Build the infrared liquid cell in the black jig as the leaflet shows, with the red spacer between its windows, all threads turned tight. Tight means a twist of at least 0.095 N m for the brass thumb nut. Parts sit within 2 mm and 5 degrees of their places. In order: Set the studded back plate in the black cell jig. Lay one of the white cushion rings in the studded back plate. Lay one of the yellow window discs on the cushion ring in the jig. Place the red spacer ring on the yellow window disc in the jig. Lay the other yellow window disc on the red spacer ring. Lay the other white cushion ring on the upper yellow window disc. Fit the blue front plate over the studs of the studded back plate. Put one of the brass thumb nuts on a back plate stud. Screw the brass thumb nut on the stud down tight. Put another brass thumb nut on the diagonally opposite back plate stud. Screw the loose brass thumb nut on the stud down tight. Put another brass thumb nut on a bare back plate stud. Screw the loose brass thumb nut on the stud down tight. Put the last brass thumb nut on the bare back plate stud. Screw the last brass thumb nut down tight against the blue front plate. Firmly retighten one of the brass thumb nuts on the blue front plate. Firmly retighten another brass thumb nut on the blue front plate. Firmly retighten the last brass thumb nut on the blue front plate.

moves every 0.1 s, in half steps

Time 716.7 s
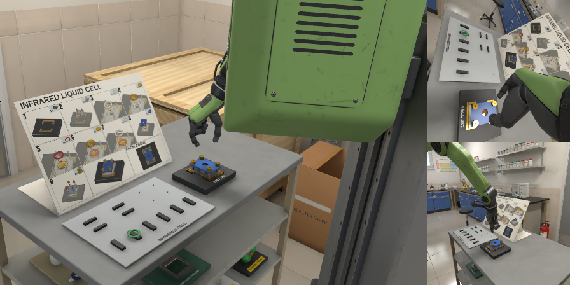C525 R505628533514598516406518472024t515519624i515574625m506543574r490540566e539518497

R477486492506464503500
R475486490505464505500
R475488490505464505500
R475488490505466507500
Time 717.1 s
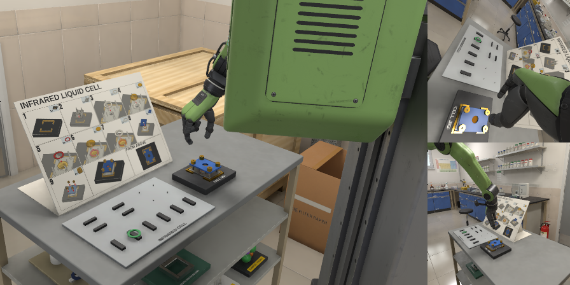C525 R499625531506597523416517448024t515519624i515574625m506543574r490540566e536517498

R475488490504466511500
R473488489506466513500
R473488489506466515500
R473488489507468517500
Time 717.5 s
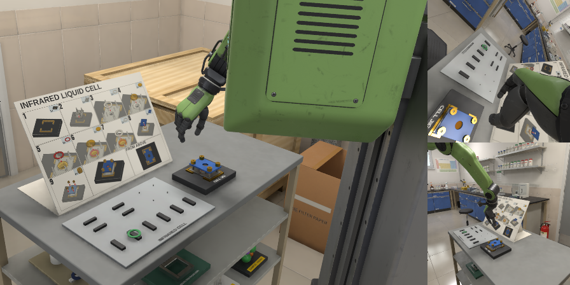C525 R493623529490596526430512430024t515519624i515574625m506543574r490540566e535517498

R475488492507470519500
R475488492507470519500
R473488489509472522500
R473488489508474526500
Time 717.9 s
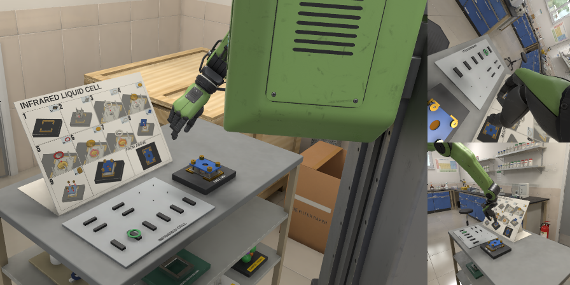C525 R486620528469591527445507417024t515519624i515574625m506543574r490540566e536518497

R473488491508476528500
R473490491509478528500
R473490491511480528500
R473490489511482530500
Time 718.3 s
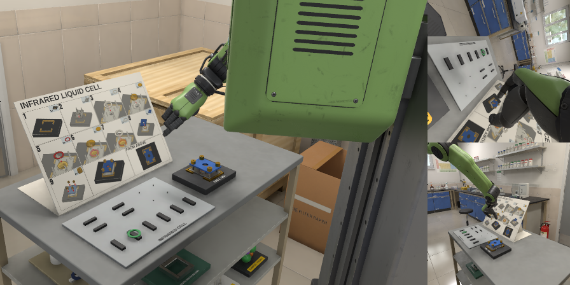C525 R480617526447581527458503409024t515519624i515574625m506543574r490540566e539523496

R473490489511482530500
R475492490513484529500
R477492492514484525500
R485494495510490514500
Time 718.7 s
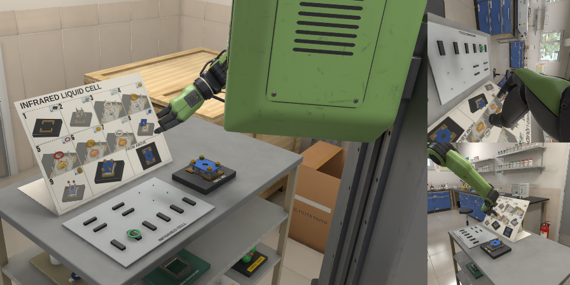C525 R474615524430566527469505405024t515519624i515574625m506543574r490540566e542528494

hold
hold
hold
hold
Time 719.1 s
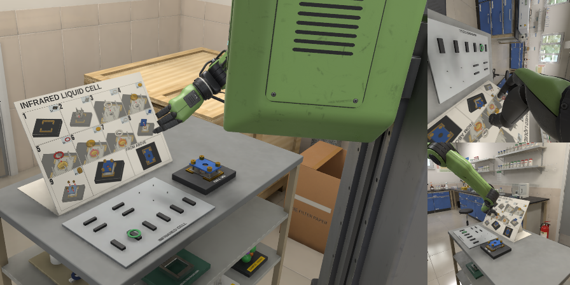C525 R474615524429566527469505405024t515519624i515574625m506543574r490540566e542529494

hold
hold
hold
hold
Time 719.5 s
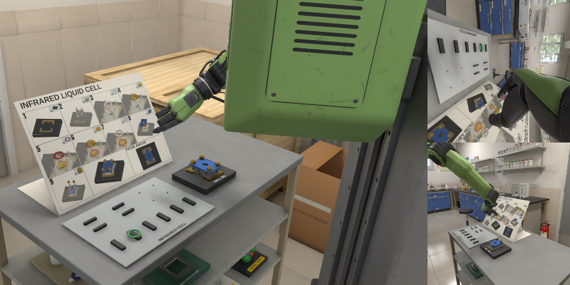C525 R474615524430566527469505405024t515519624i515574625m506543574r490540566e542529494

done
